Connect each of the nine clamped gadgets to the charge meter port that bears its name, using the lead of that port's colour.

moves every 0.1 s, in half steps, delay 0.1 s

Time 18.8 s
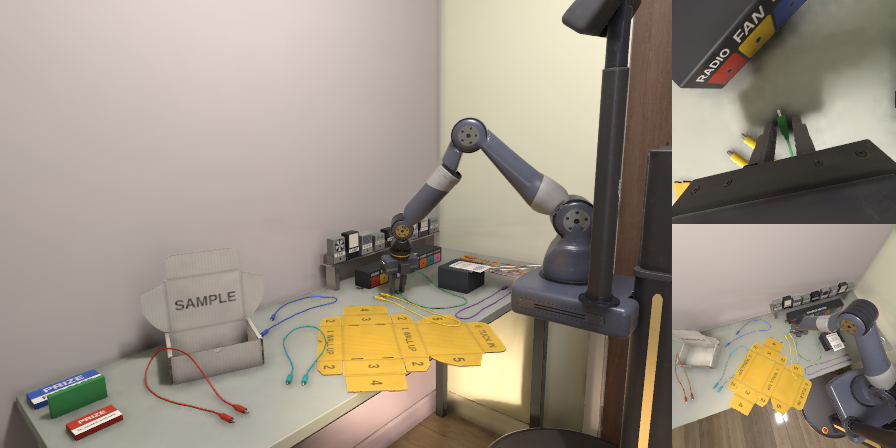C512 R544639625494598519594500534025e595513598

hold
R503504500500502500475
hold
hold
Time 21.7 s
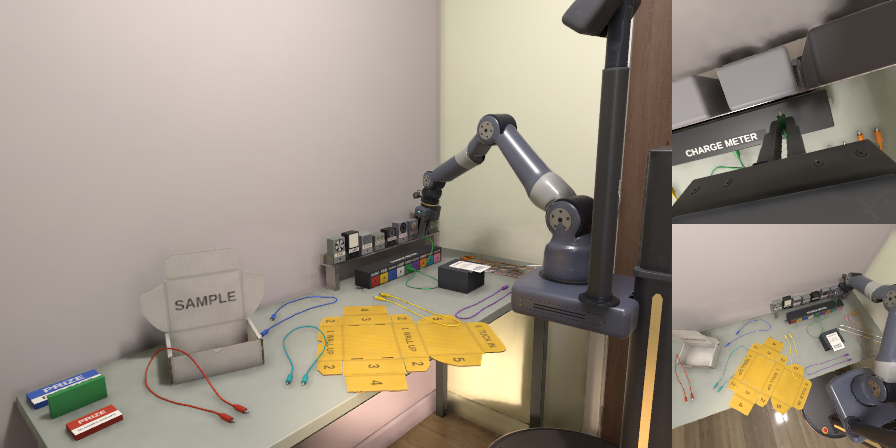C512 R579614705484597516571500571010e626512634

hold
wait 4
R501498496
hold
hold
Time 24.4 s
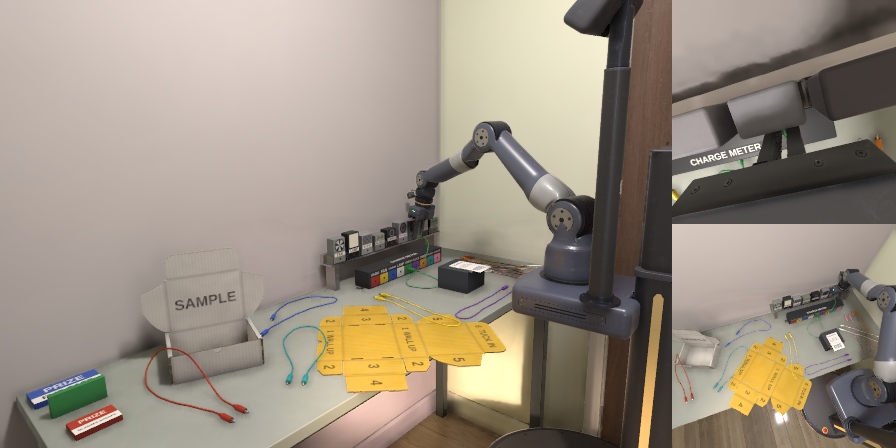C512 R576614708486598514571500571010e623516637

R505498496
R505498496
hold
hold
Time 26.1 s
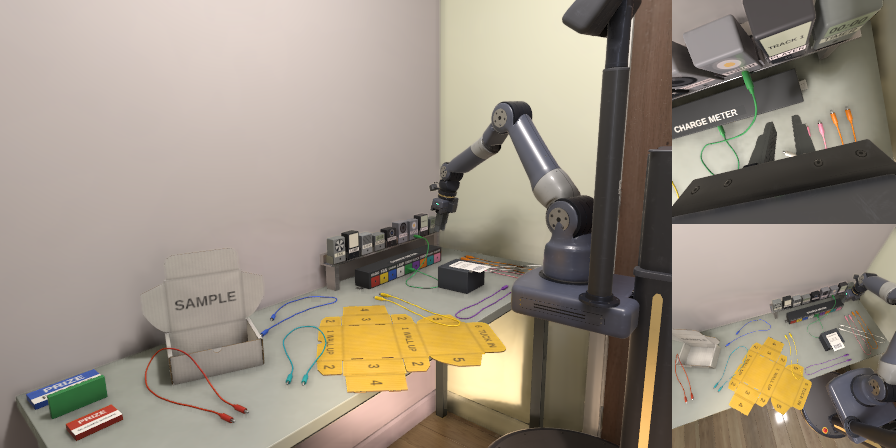C512 R601608700485598515571500570025e639501629

R559562485500502497500
R538566489
R523552492
R514532495
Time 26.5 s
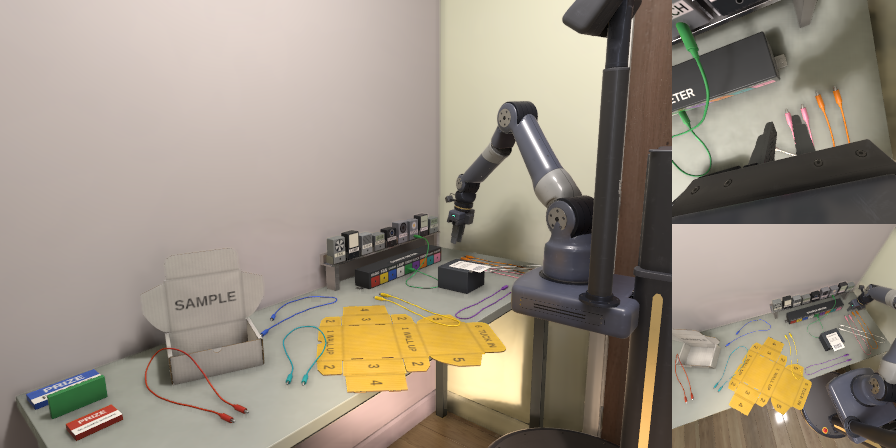C512 R611619697486598515572500569025e641503632

hold
hold
hold
hold
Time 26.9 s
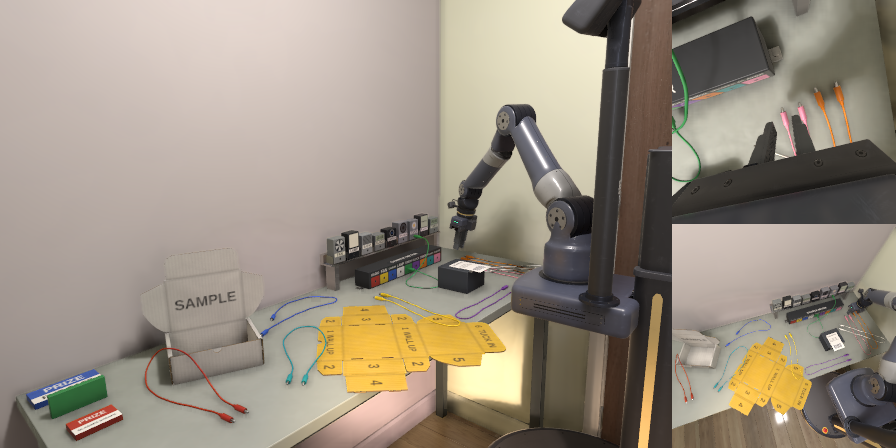C512 R613623697486598515572500569025e641504634

hold
R500498500
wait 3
R504516495
R504536491
R504550491
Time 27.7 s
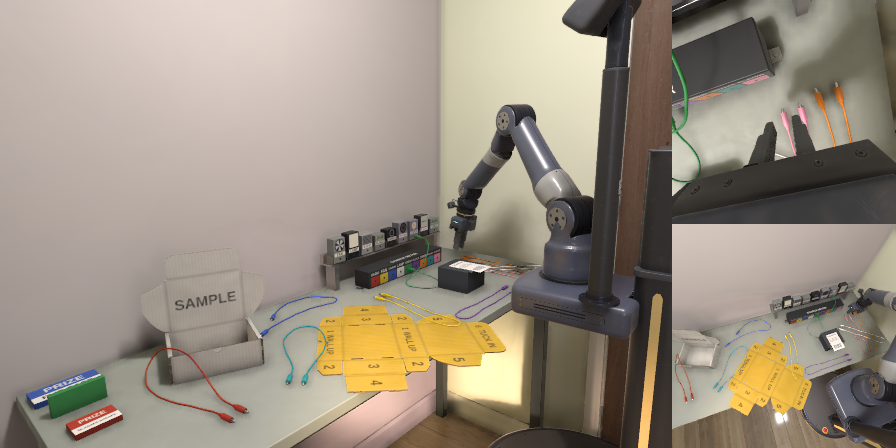C512 R613626697486598515572500569025e640506635

R503556492
R502550494500502500500
R502536497
R501524498500500500500
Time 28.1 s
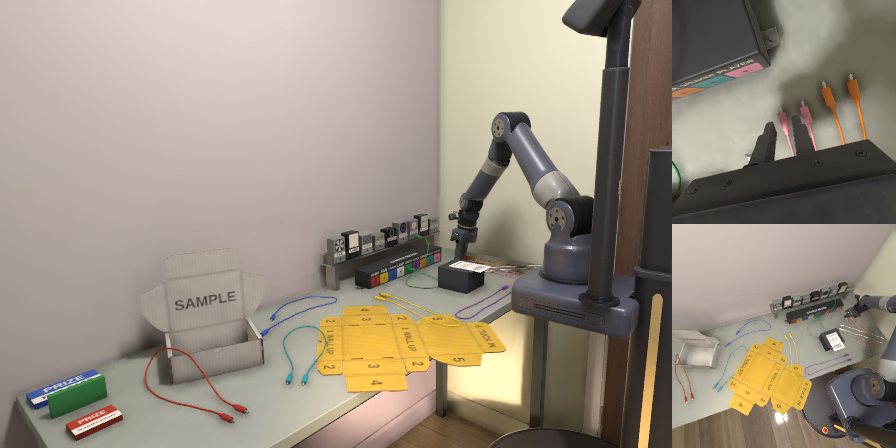C512 R614636695486598514572500569025e639510639

R501518498
hold
R501504498500500500475
hold
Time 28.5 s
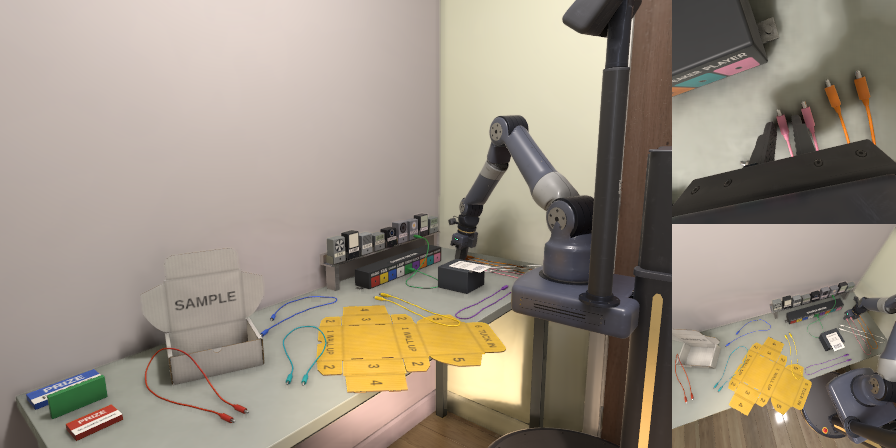C512 R614639695486598515572500569025e638513641

hold
hold
hold
hold
R512494487
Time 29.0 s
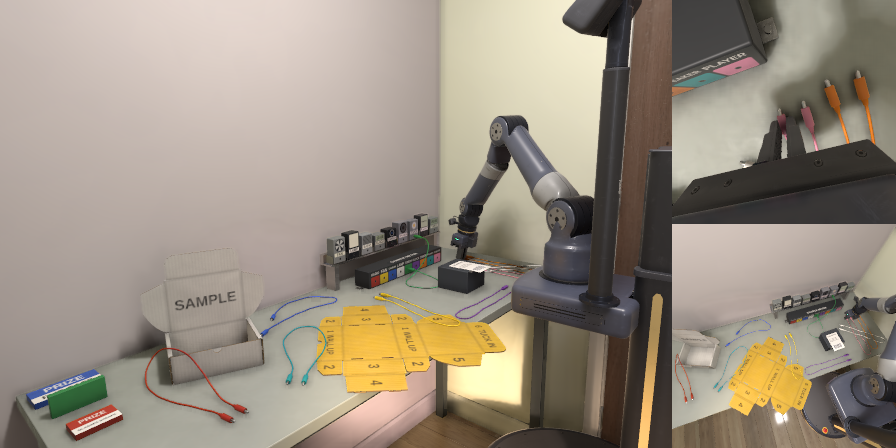C512 R614639695486598515572500569010e638513641

R521482476
R502458487502500501500
R474446505502498501500
R443466522502496501500
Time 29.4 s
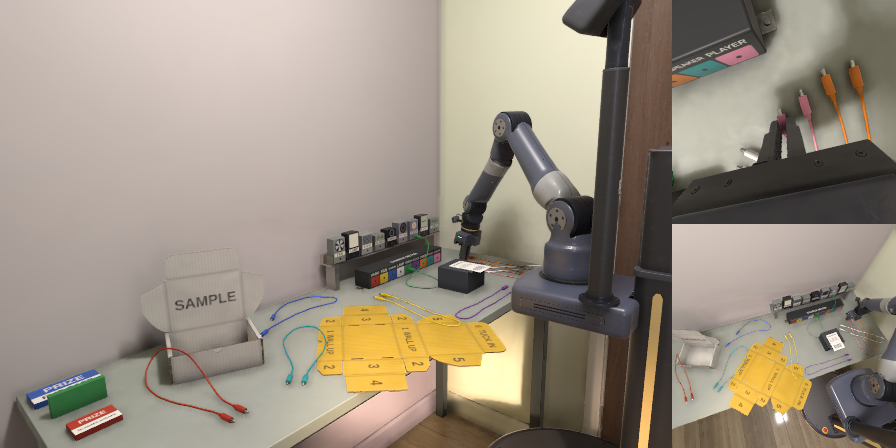C512 R615634693486598515572500569010e639507636

R428498533502496504500
R440520530502498504500
R463524522
R483516510502500501500
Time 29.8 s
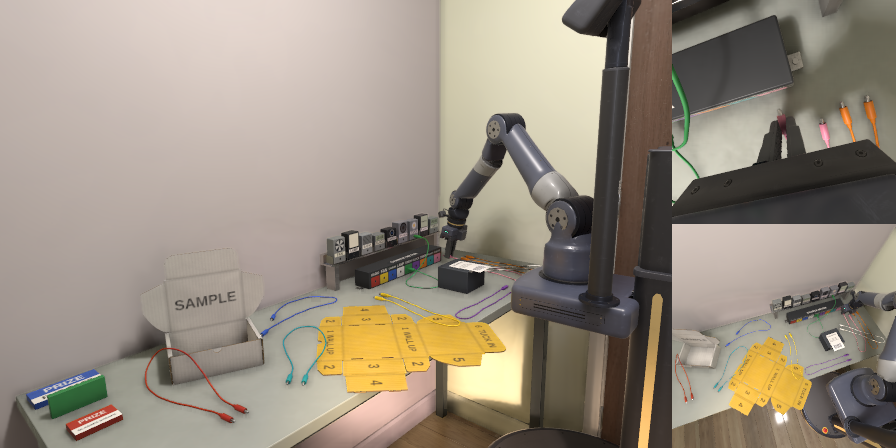C512 R602634699484597516571500571010e633513640

hold
hold
hold
hold
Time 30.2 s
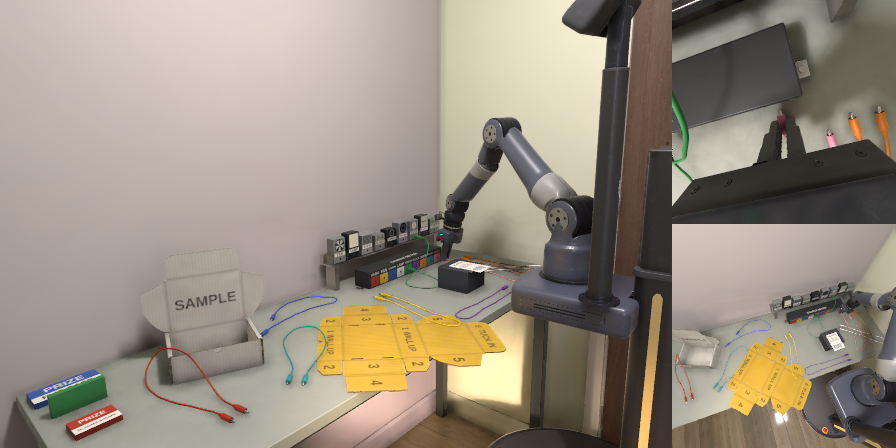C512 R600635700484597516571500571010e632514640

hold
R499500504
R494500508
R494500508
R494498505
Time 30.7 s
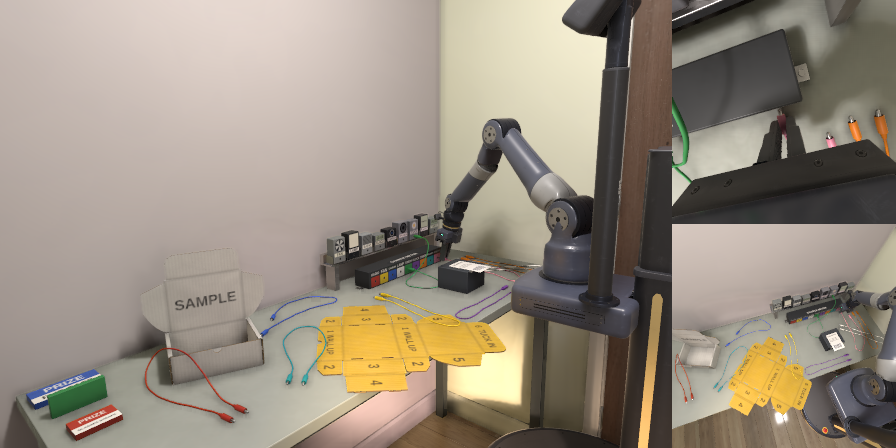C512 R599636701484597516571500571010e632515640

R492498507
R491498508
R488498513
R485498516
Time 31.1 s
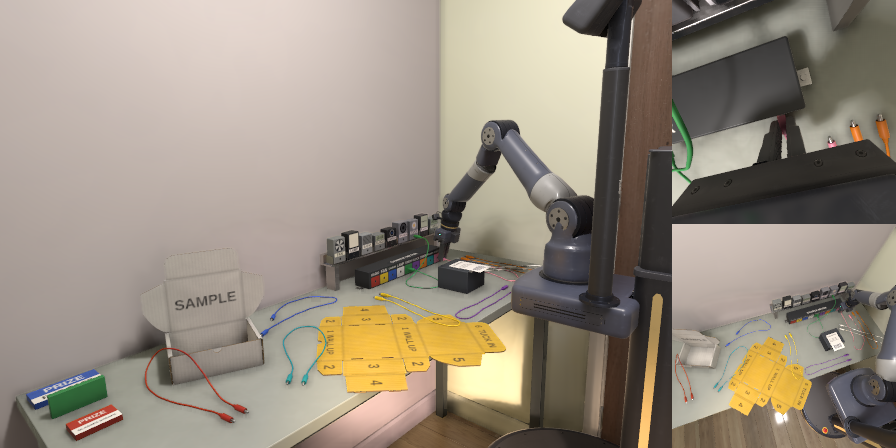C512 R598636702484598515571500571010e631516641

R483498520
R480498523
hold
R484498518
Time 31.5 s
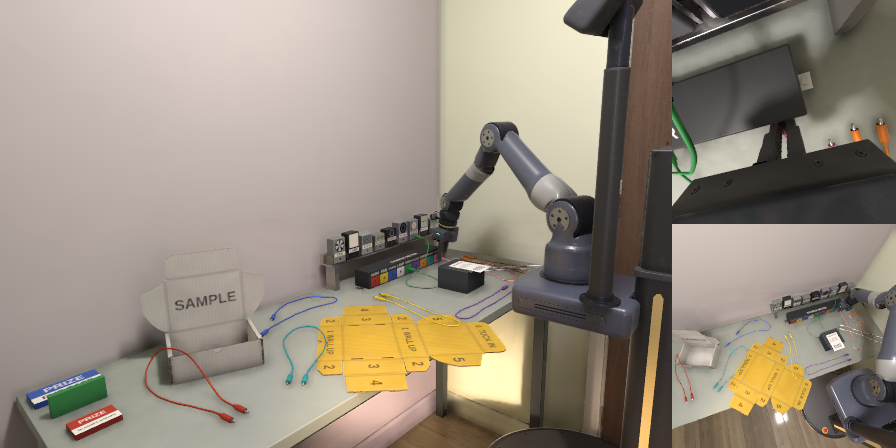C512 R597636703486598514571501571010e630517642

hold
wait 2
R484500518
R486500515
R495500506
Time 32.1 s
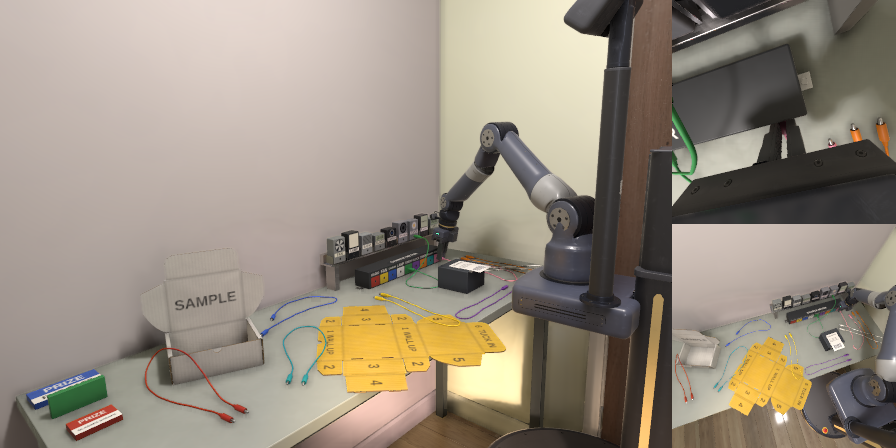C512 R597636703486598514571501571010e630517642

R504500498
R505500496
hold
hold
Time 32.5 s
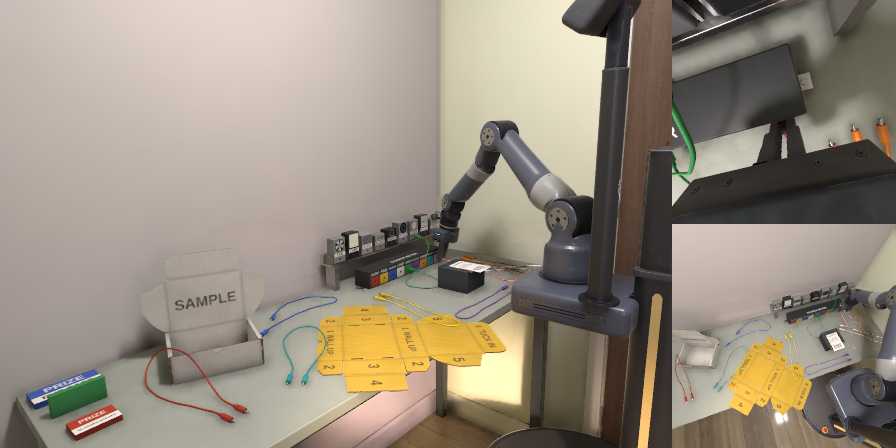C512 R597636703484597516571500571010e631516641

R505498496500500500515
hold
hold
hold
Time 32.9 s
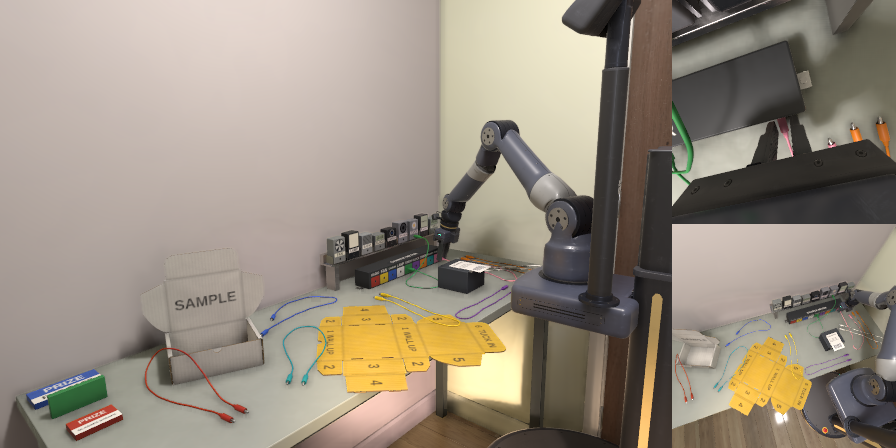C512 R598636703484597516571500571025e631516641

R504492495
R510476490
R527464488500498500500
R550460490498496499500
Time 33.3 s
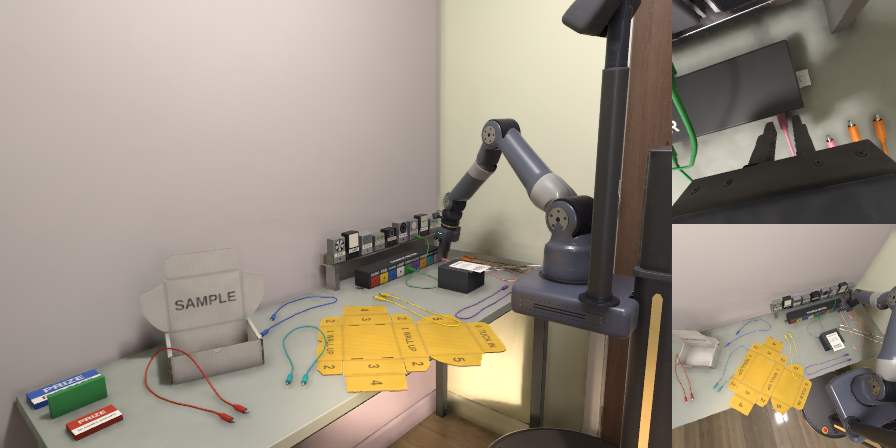C512 R599634702484597516571500571025e632514640

R568466496497494498500
R575476504498494496500
R566486505498494496500
R551492506
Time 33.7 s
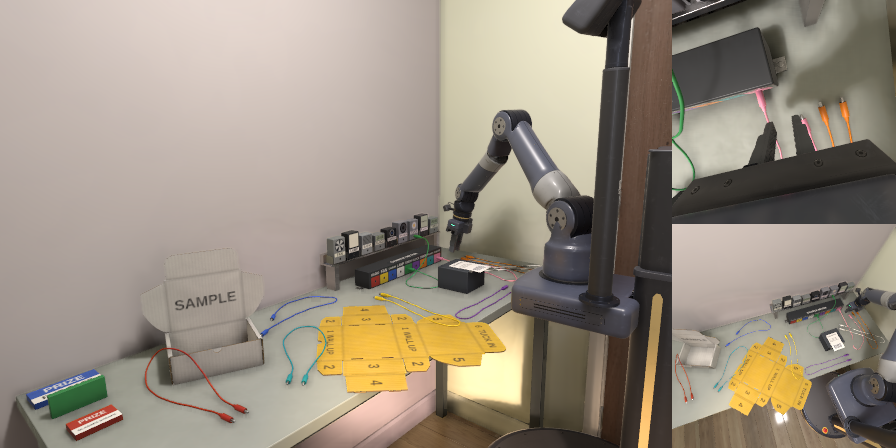C512 R612627701485598514568500573025e640508637

R532496504498498499500
R514498501
hold
hold
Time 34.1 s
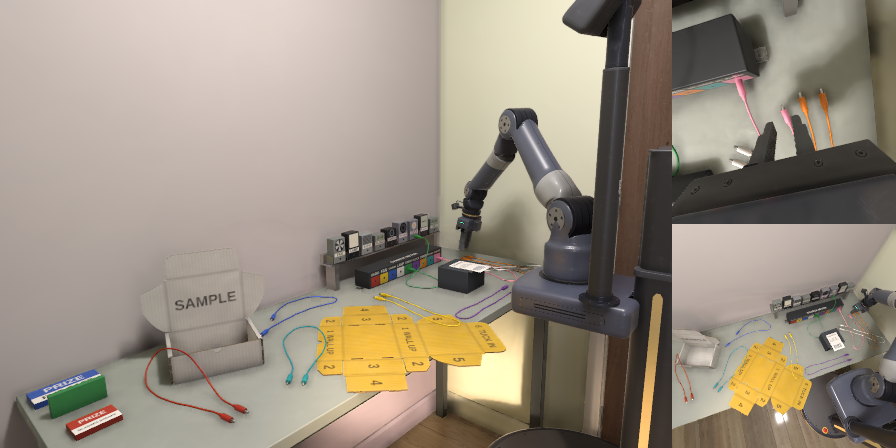C512 R619626702485598513566500575025e644507638

R503512500500496500500
R503526500500492500500
R502540501500488500500
R502546501502484501500
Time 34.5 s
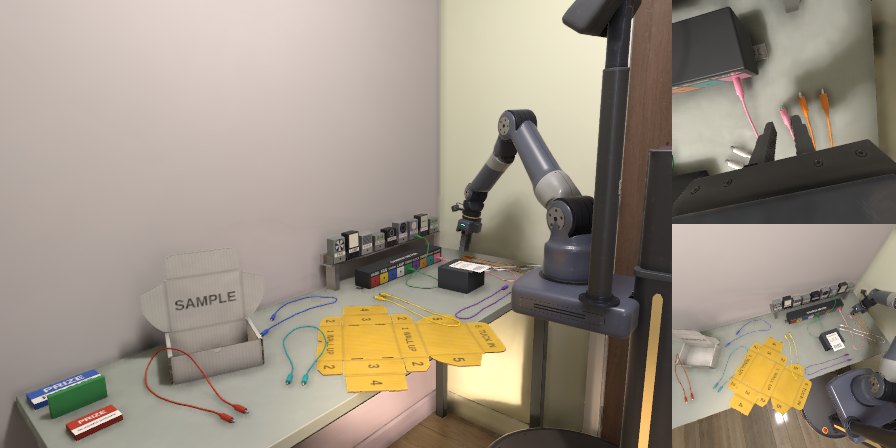C512 R620629702485598512563500578025e644510641

R503542500502488501500
R501532498500494500500
R501524498
R501518498
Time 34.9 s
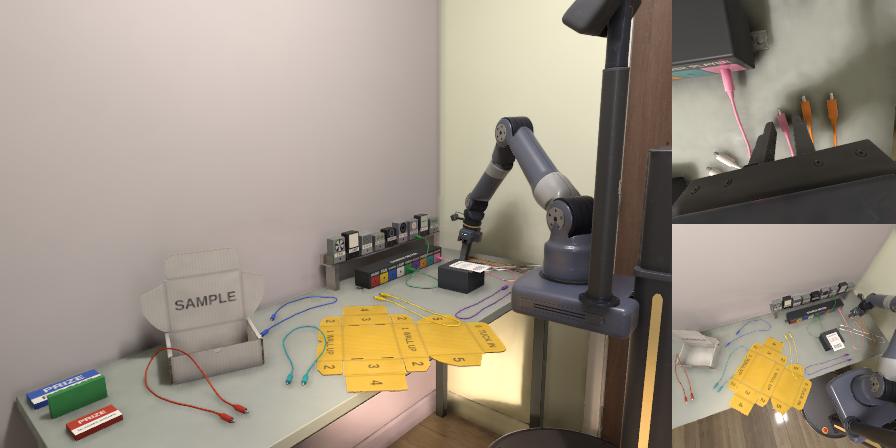C512 R620638702484598511557500582025e643515645

hold
hold
R500502497500500500475
hold
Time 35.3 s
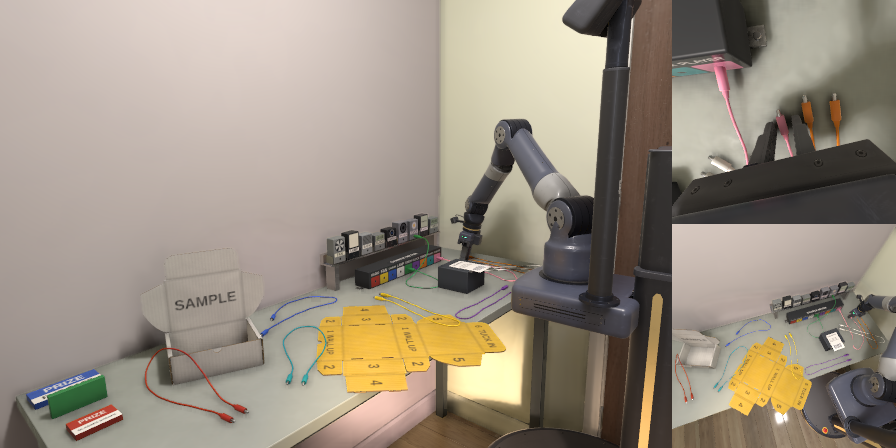C512 R620639702484598511557500582025e643515645

hold
hold
hold
hold
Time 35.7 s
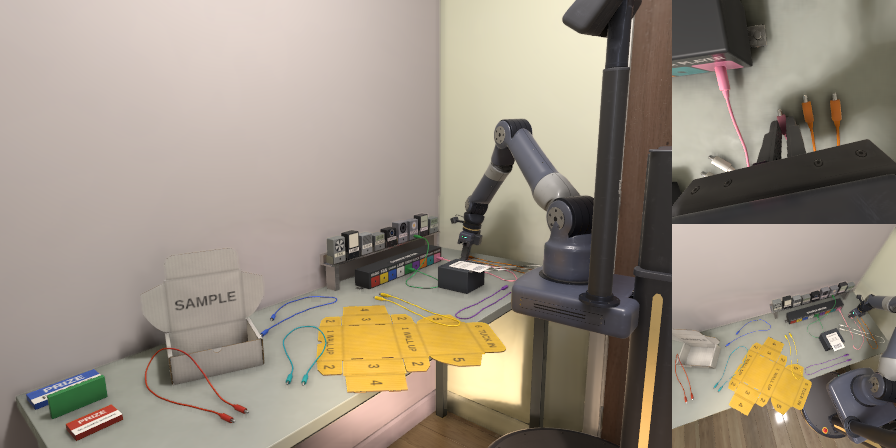C512 R620639702484598511557500582010e643515645

R500486500
R497466500
R486444505502504501500
R471430508502508501500
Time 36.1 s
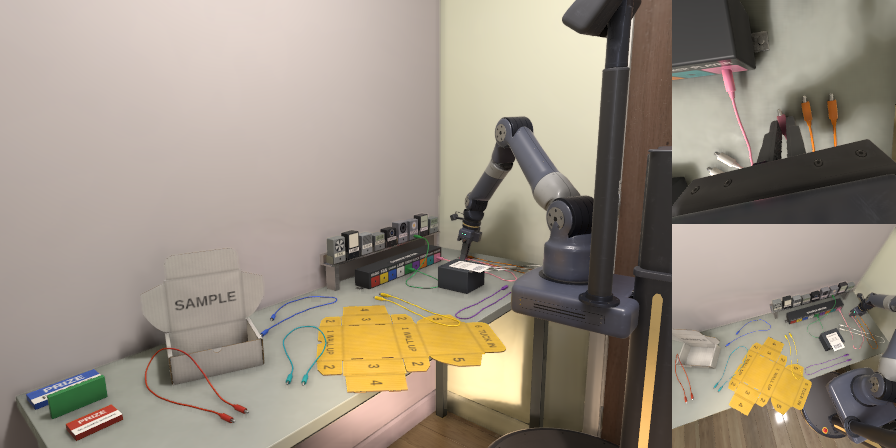C512 R619635703484598511558500582010e643514644

R454430515502510501500
R439436521500512503500
R430442527500512503500
R428448529502512501500
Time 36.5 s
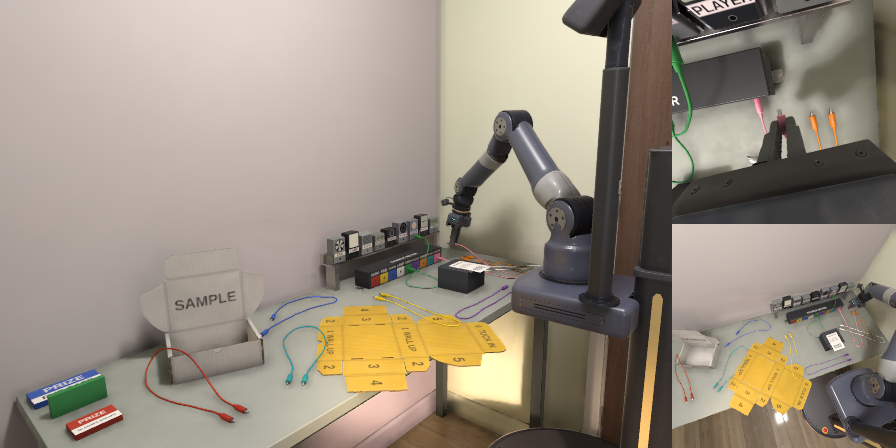C512 R608620707484598514564500577010e640508638

R433462532502512501500
R438474536500510503500
R453488532500506503500
R469498524
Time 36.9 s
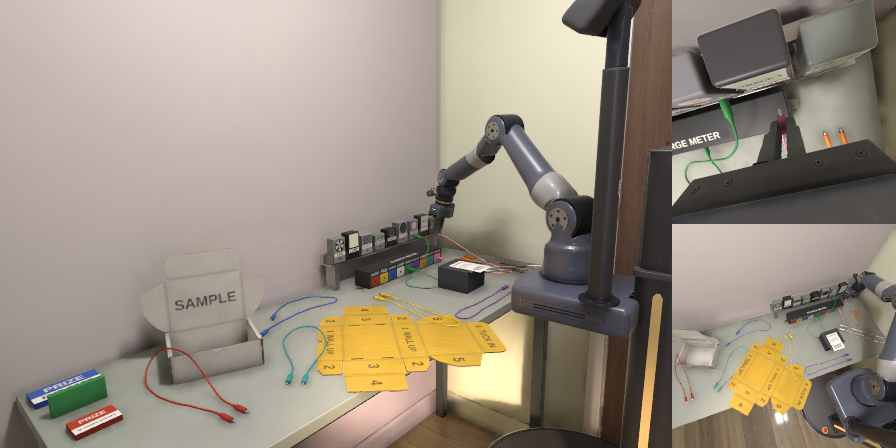C512 R593613715484597515570500571010e633513639

R488502513502502501500
hold
hold
R501498498
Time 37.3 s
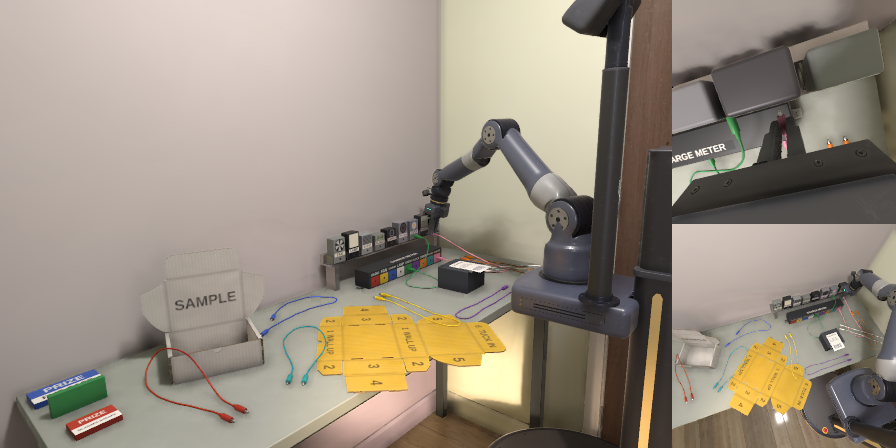C512 R591614717484597516571500571010e632515640

R500498500
R498500503
R494500508
R494498508
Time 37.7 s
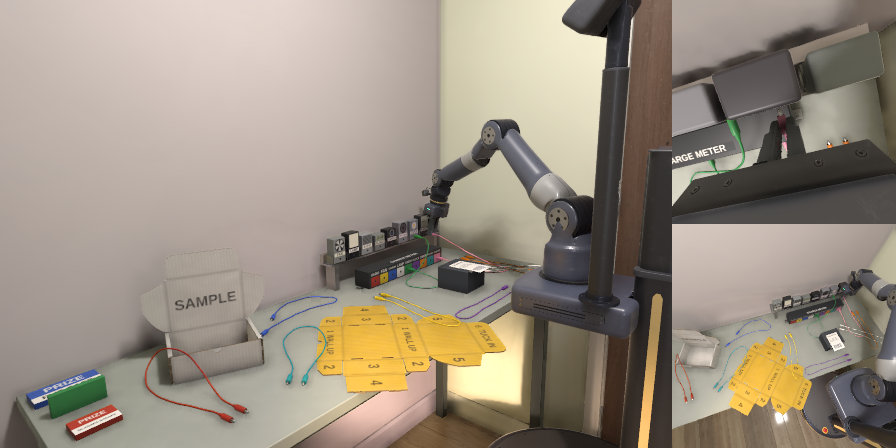C512 R590614718484597516571500571010e631516641

R494498508
R492498507
R491498508
R486498512
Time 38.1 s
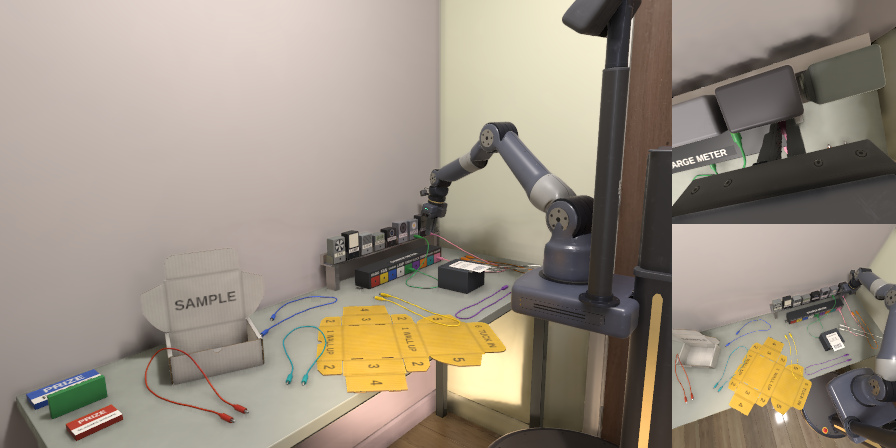C512 R589614719484597516571500571010e630517642

R485498516
R481498518
R479498522
hold
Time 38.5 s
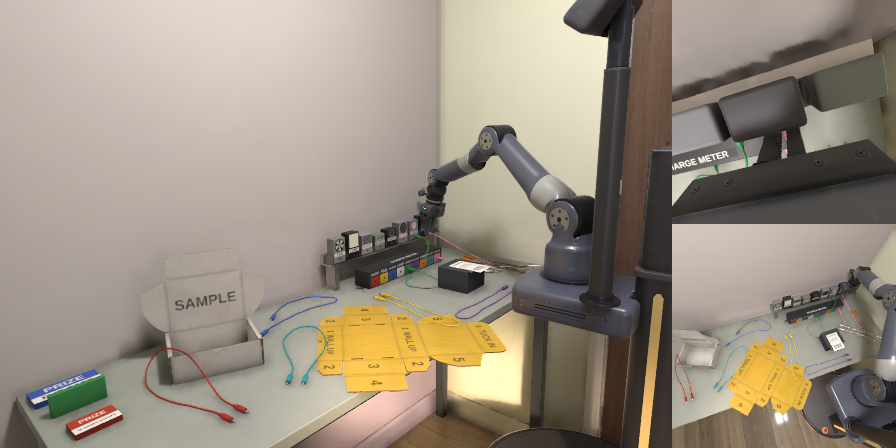C512 R588614720485598514571501571010e629520643

R484498518
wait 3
R485500516
R494500508
R503500500
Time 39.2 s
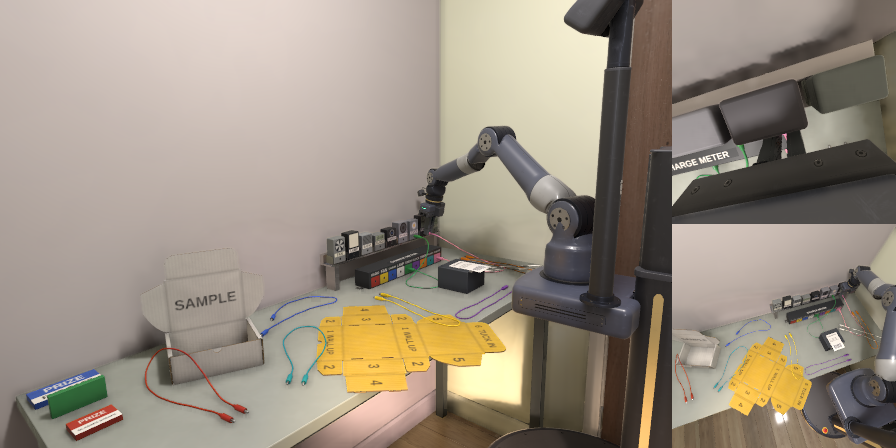C512 R588614720486598514571501570010e629520643

R505500496
hold
hold
R502500497500500500515
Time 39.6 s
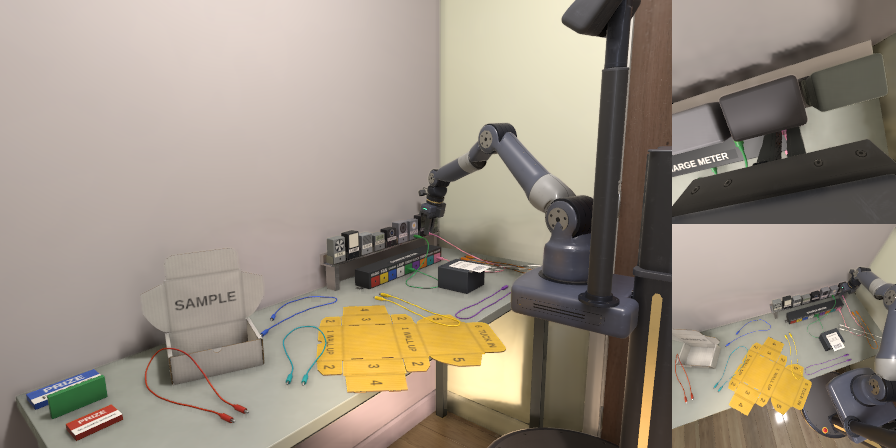C512 R588614720483597516571500571010e630518642

hold
hold
hold
R504494498
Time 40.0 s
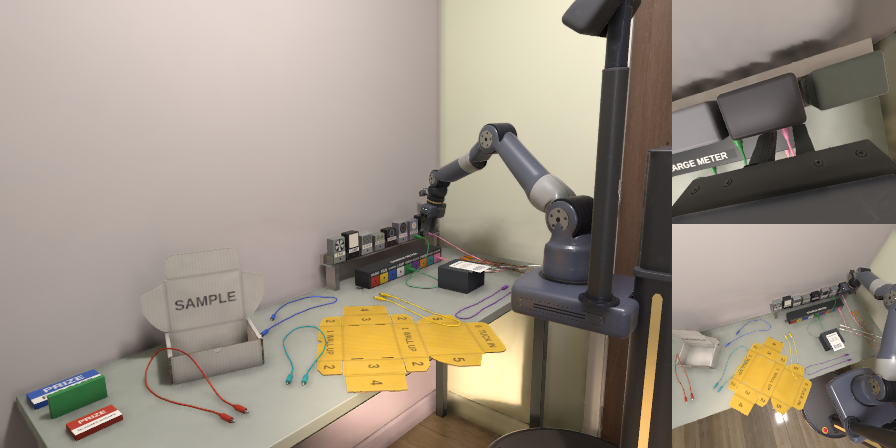C512 R588614720484597516571500571025e630518642

R512478491
R525464486
R554462485500498500500
R583470490498494499500
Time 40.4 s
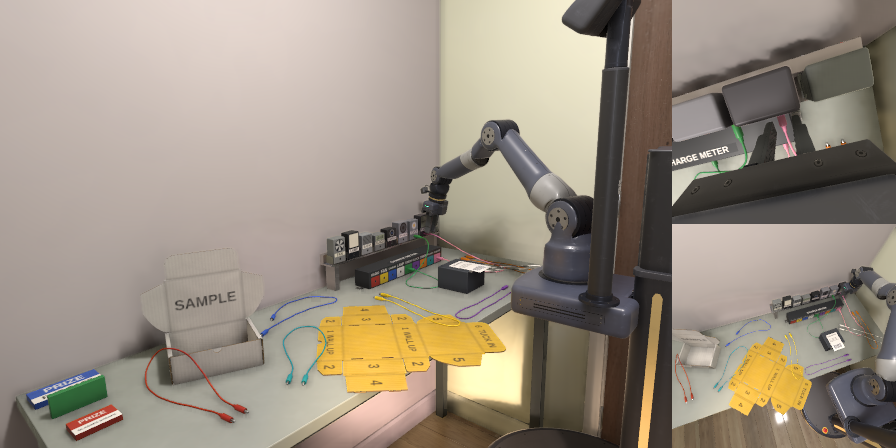C512 R592609718483597516571500571025e634512639

R600484497498492499500
R604498501500492497500
R603518503500494497500
R596540502497494498500
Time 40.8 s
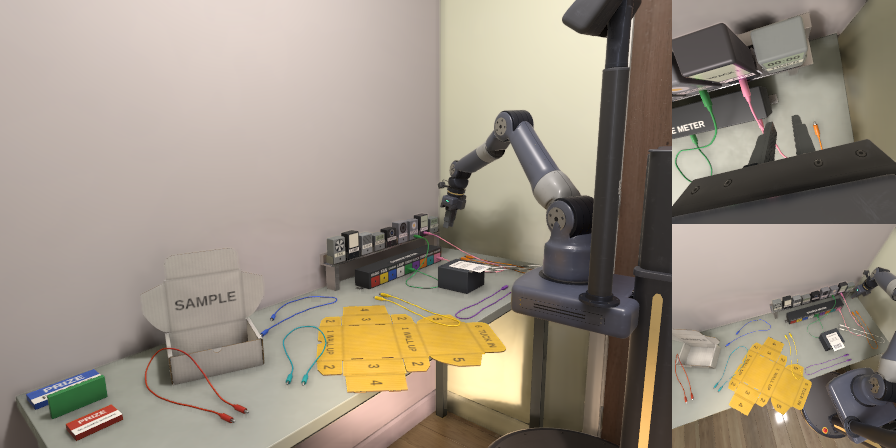C512 R613607718484598515567500575025e644508639

R577562501497494498500
R554574498500494497500
R534566498501496498500
R520548497
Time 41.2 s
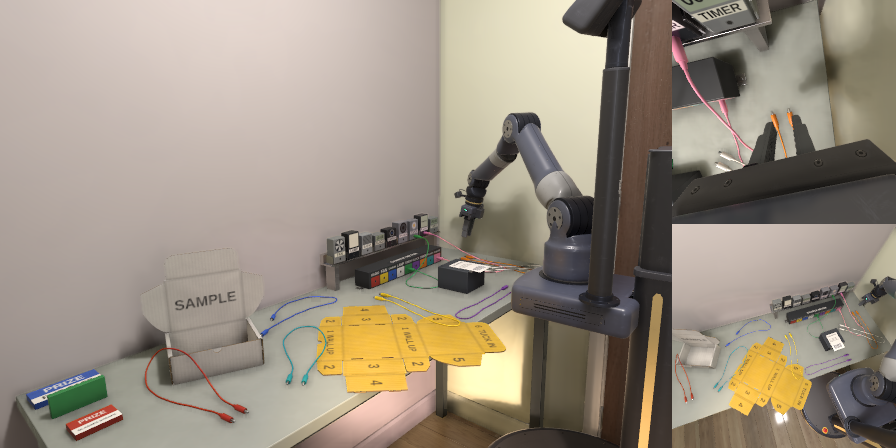C512 R627619718484598513564500577025e649511643

R510524497
hold
hold
hold
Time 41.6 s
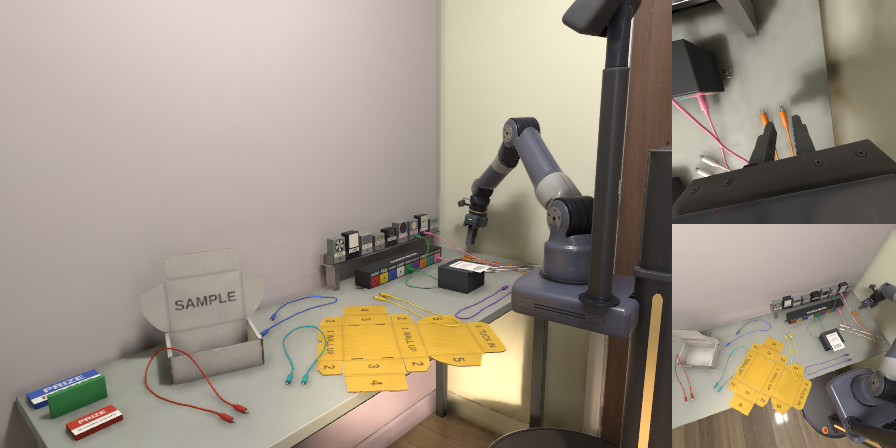C512 R630626718485598513563500578025e650514646

R500512497
R501530496
R502542494500502500500
R502546494500504500500
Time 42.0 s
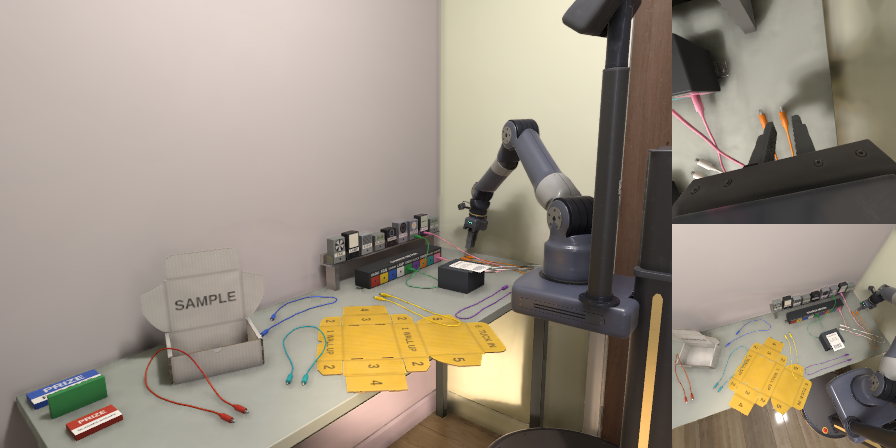C512 R630630717485598513563500577025e650516647

R501540496
R500530497
R500520500
R500514500
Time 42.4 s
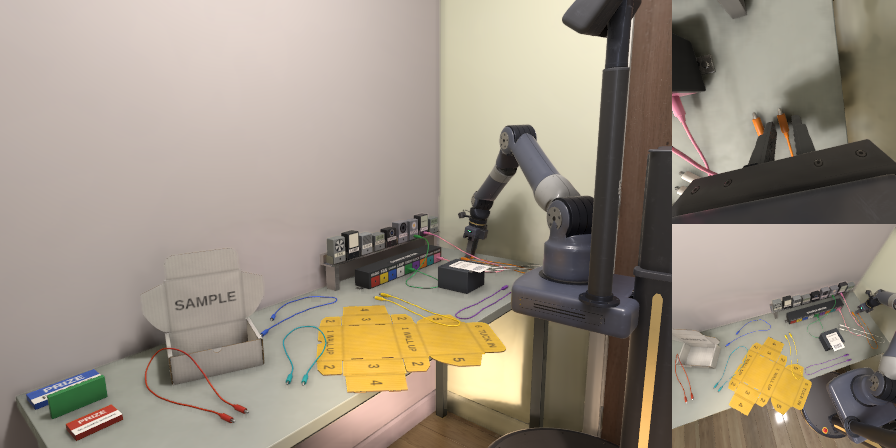C512 R630638717485598513564500576025e649520650

R501506498
R501502498
R501502498500500500475
hold
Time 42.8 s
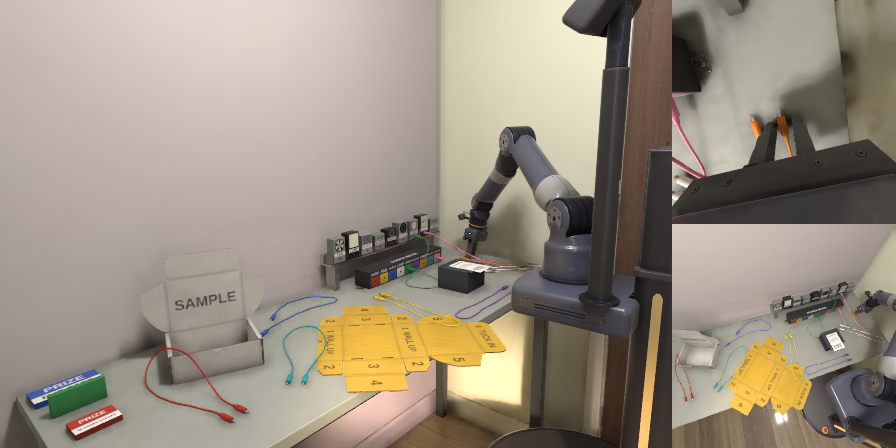C512 R630639717485598513564500576025e649521651

hold
hold
hold
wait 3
R500480497
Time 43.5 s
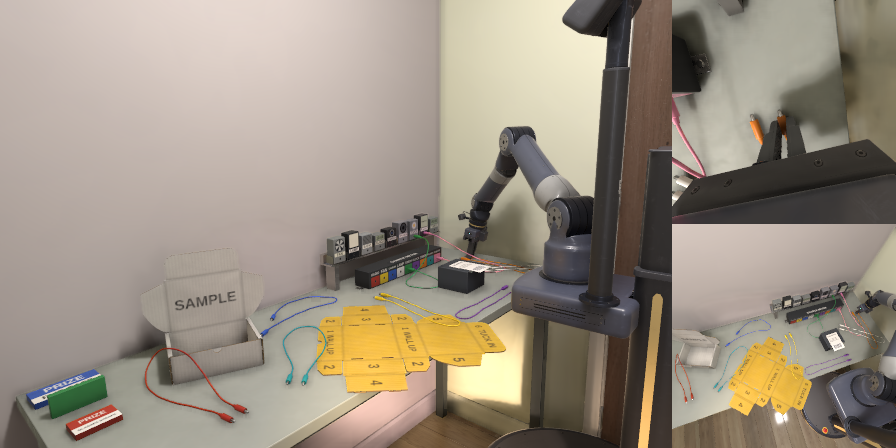C512 R630639717485598513565500576010e649522651

R496456499
R475432506500502500500
R455422514502506501500
R437422517503506502500
